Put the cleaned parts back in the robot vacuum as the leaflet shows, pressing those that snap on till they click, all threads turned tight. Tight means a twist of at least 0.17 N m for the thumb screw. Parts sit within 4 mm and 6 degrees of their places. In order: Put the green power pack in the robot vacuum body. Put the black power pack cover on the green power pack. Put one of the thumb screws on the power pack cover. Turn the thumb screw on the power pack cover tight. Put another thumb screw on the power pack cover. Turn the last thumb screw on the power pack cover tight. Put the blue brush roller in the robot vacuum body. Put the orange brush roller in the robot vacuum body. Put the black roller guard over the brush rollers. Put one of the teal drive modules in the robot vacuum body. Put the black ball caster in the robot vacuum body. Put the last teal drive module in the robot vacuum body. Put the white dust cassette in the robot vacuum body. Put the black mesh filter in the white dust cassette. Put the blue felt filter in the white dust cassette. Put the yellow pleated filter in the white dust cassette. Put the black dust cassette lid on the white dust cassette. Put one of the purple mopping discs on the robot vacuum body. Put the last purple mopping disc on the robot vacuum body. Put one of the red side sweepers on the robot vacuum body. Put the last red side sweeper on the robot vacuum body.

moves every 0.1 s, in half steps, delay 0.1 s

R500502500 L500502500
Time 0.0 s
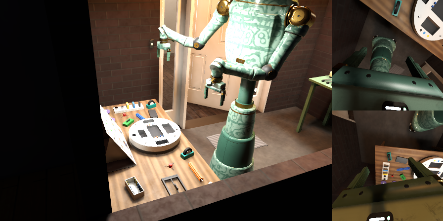C530 R501660737500600499564499423110e564619706 L576674583499600500435500576110e648626581

L499500498
L495494494499502503500
L484486485498506505500e493494475
L475476474495510509500e487488453
L470464463494512511500e483480440
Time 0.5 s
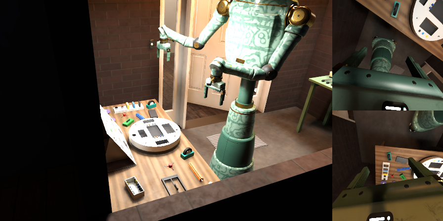C530 R501660737500600499564499423110e564619706 L573672580497600499438499578110e647625575

L465454454494516511500e481472427
L465444448493520512500e477460414
L468438440492520511500e477450405
L476432434493520508500e480436397
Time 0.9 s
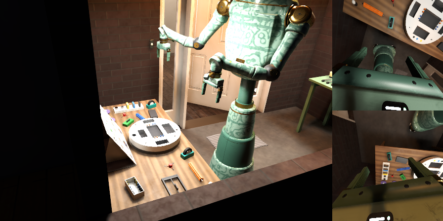C530 R500660737500600499564499423110e564619706 L566661570488599494449499586110e643617558

L488428426491520504500e485420392
L500424420489518501500e493406391
L513422414491514495500e501394394
L529422411494510492500e512384402
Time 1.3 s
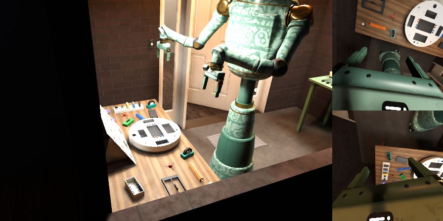C530 R500660737500600499564499423110e564619706 L564645555484598488461505592110e641598535

L542420410496504491500e525378411
L554420413499498489500e535378424
L563420418501494488500e545382437
L569422426503488488500e550384450
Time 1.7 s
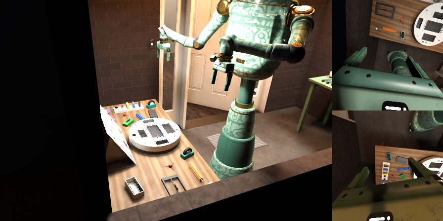C530 R500660737500600499564499423110e564619706 L574627536490598485463510592110e649573518

L571428438508484489500e556396463
Re501500502 L569432450511482490500e561408474
L566438462511482495500e559422484
L558450473512484497500e557440489
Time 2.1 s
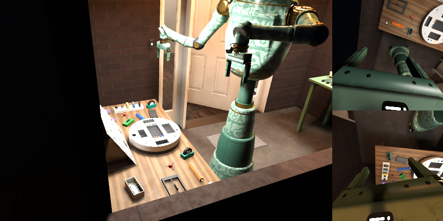C530 R501660737500600499564499423110e564619706 L589612523498599490453508588110e663553512

L549458482512486497500e544452495
L537468489510488498500e537462498
L526476494508490498500e524472500
L516488497e513484500
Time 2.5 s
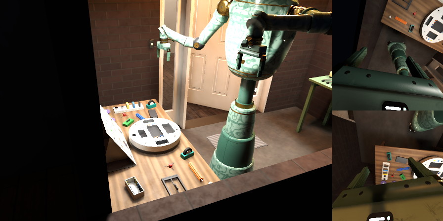C530 R501660737500600499564499423110e564619706 L598603520499600498445501583110e671545511

L506496499502498499500
hold
hold
hold
hold
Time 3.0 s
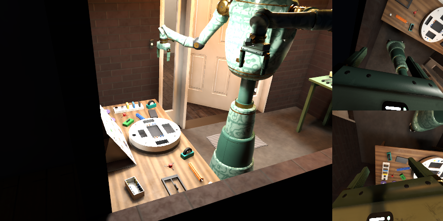C530 R500660737500600499564499423110e564619706 L600602520499600499444500583110e672544511

L502504499
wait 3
L501502502
R502504504504498498500
R503506507509496496500
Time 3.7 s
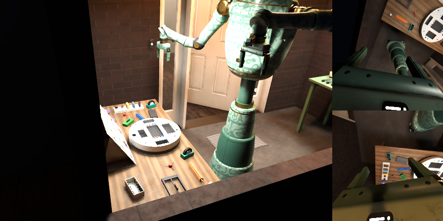C530 R501660737500600500564500423110e564619706 L600602520499600499444500583110e672544511

R507508514517494494500
R508510521525492493500
R507510525532488489500
R506508532542484485500e501506488
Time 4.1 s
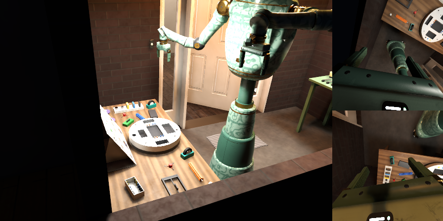C530 R502661740505599514568507427110e565620705 L600602520499600499444501583110e672544511

R502502537550480483500e503508483
R495490537556474483500e505508482
R487476535563468484500e508508483
R475460527569462483500e510510480
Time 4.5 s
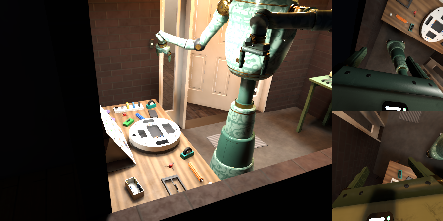C530 R501660748510585551581523446110e566622702 L600602520499600499444501583110e672544511

R460446514576456482500e510512480
R443428491581450484500e512512479
R424414460585442484500e513512476
R405398421592434484500e513512476
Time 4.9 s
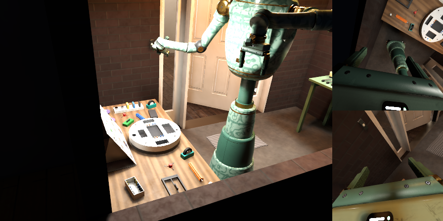C530 R491647749493543590595530493110e568624697 L600602520499600499444501583110e672544511

R393382376596428484500e510510478
R387364325605424484500e502504481
R393344276617426485500e490496487
R411320235633436491500e471486498
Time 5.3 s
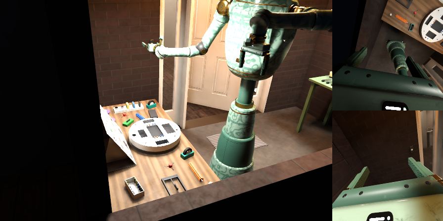C530 R469620719446480581583499555110e568625692 L600602520499600499444501583110e672544511

R446298205654456503500e448472511
R493290192672484523500e428452525
R543310204682514550500e415432540
R581360239676540579500e414418551
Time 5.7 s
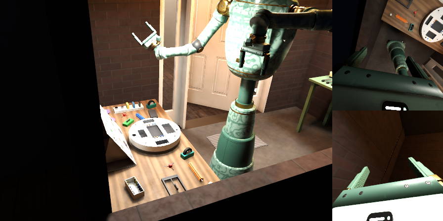C530 R462577656438422504574443535110e554616695 L600602520499600499444501583110e672544511

R601424281664556604500e419406558
R598490326650562626500e428396563
R583548375636562644500e441390567
R557594429623556659500e456390567
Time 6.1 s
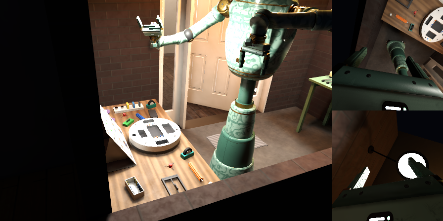C530 R482565612485434426589523462110e539597706 L600602520499600499444501583110e672545511

R534618478609542667500e470392563
R515622517594520664500e478398552
R511610537579496646500e484414536
R517592536565474620500e488438517
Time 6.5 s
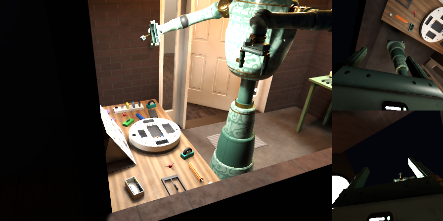C530 R488589608504500400493600499110e535577717 L600602520499600499444501583110e672544511

R527576525553460590500e485456496
R532564516548452564500e483468482
R531556514545450550500e477472469
R523548516546454538500
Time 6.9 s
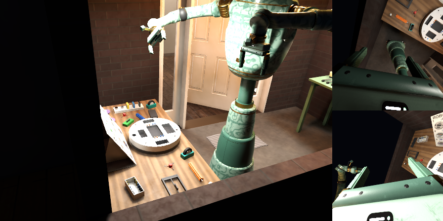C530 R494604613520543412432571519110e531570714 L600602520499600499444501583110e672544511

R513540523548458533500
R501532530549464530500
R491522537548470528500
R480512542546476527500
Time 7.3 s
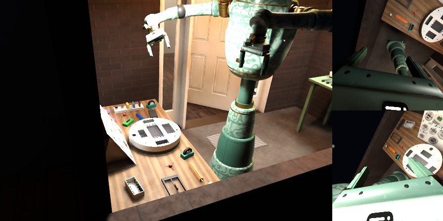C530 R495612619527575439412544516110e527564707 L600602520499600499444501583110e672544511

R474502543544482524500
R468494544543486522500
R465486543539492522500
R466482540536494521500
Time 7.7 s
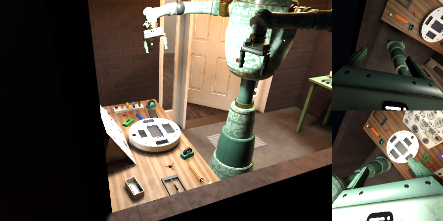C530 R489612629517594469404522514110e525557702 L600602520499600499444501583110e672544511

R469478539533496518500
R473476532526500514500
R477478526521502512500
R482482522518502511500
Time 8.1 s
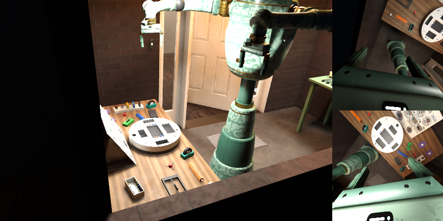C530 R482607637505599490401506516110e524551698 L600602520499600499444501583110e672544511

R486486518513500509500
R492490511509500505500
R498496505
hold
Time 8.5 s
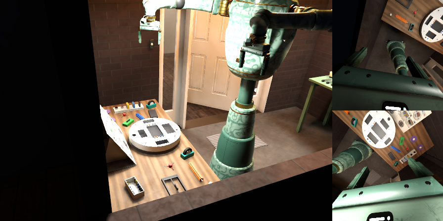C530 R479604640499600499401500517110e524549697 L600602520499600499444500583110e672544511

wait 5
R503504501
R503508501 L502506499
R501512502e500510500 L502514499e502510499
R500520500e500518500 L501520502e500518500
